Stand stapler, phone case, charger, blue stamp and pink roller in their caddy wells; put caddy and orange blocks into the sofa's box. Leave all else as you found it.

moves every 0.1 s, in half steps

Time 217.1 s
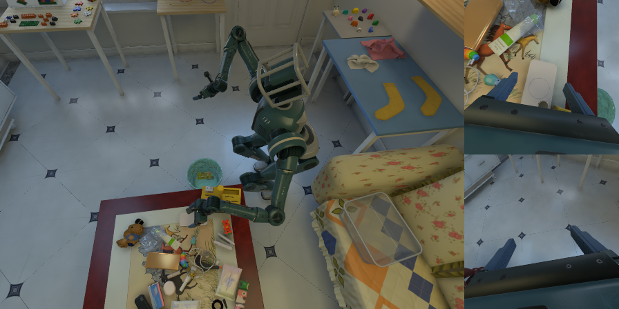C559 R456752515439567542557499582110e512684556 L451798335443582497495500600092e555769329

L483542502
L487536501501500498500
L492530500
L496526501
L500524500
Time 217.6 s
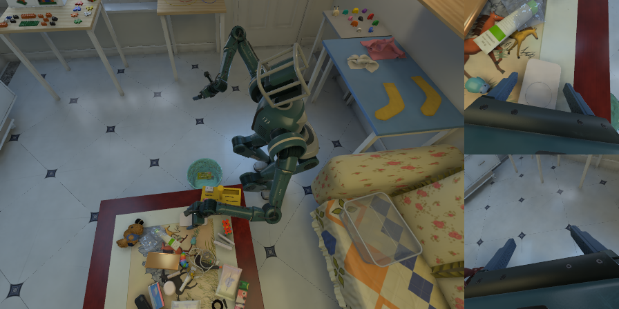C559 R456752515439567542557499582110e512684556 L447807335443582497495500600092e553772332

L500514500
L500504500
hold
L500500500500502500466
hold
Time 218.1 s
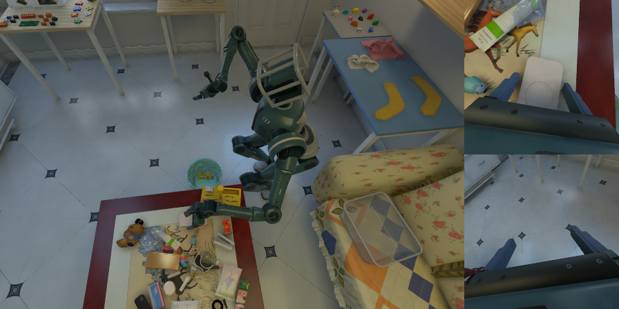C559 R456752515439567542557499582110e512684556 L448809335443582497495500600087e553773332

L500500500500500500500
hold
hold
hold
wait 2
L500470500
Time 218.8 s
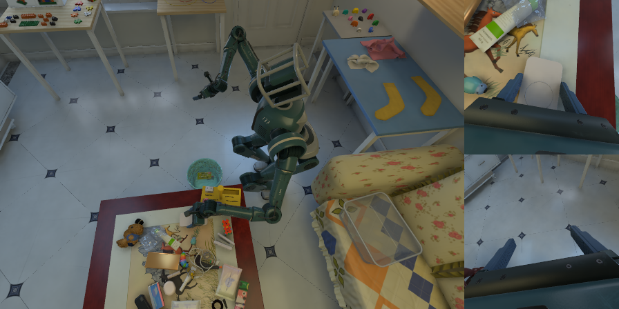C559 R456752515439567542557499582110e512684556 L448809335444583497495500600073e553773332

L502438501
L510410501506496500500
L519396505513494497500
L531388508525488492500
L540388513538482487500
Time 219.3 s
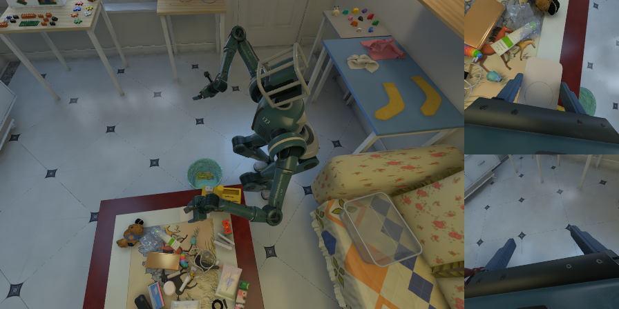C559 R456752515439567543557499582110e512684556 L453782336446584505487486598073e552765327

L548390515548476482500
L556396517554472477500
L559408518557468472500e487462486
L561420518559468466500e505444474
L563434519556468461500e524430465
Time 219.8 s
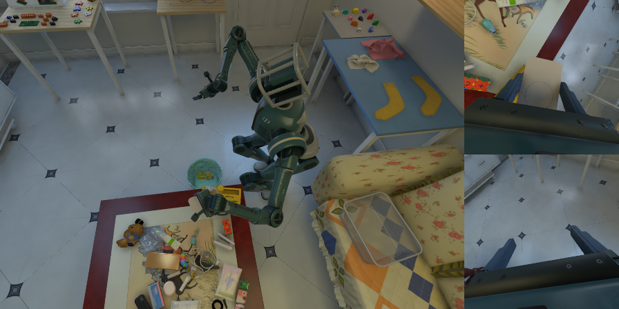C559 R456752515439567543557499582110e512683556 L468756341462586535453450573073e549754323

L564446517555468456500e535434468
L564460515551468454500e535446476
L564474515548468451500e536460482
L564492517545470446500e536480489
L564510515542474443500
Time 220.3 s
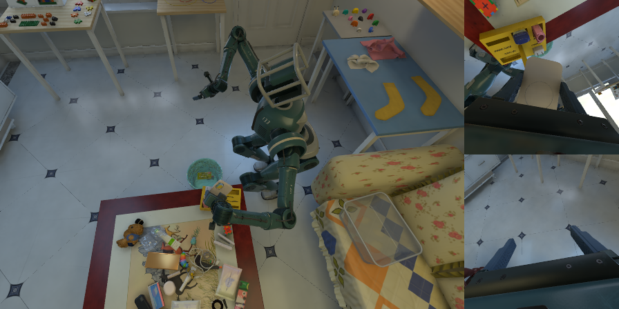C559 R456752515439567542557499582110e512684556 L486749345486575564414458530073e559742317

L564536515539476440500
L562558514534478441500
L555578510526484449500
L544586507518490461500
L530582506510494476500
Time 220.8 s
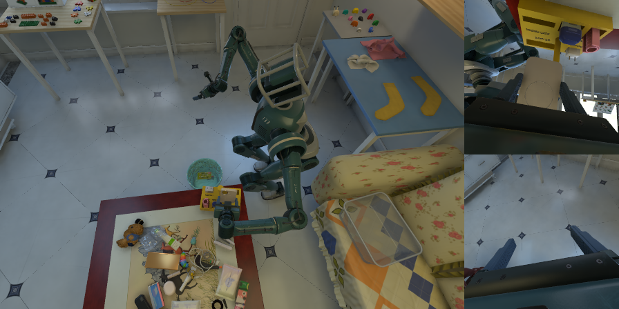C559 R456752515439567542557499582110e512684556 L500768348505558581400497509073e571741315

L520572503503498488500
L512562501501500496500
L508554500
L506548502
L506540502
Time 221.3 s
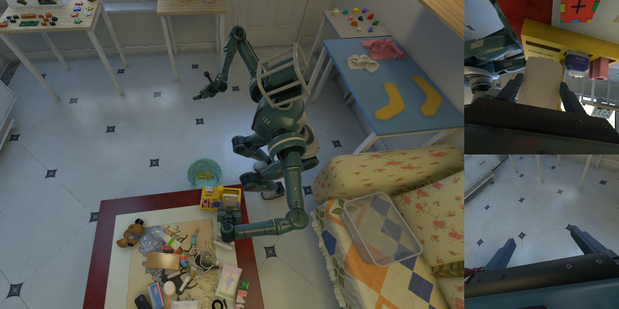C559 R456752515439567542557499582110e512684556 L503783349507557582400500508073e573743316

L504524501
hold
hold
hold
L504506501
L508512502
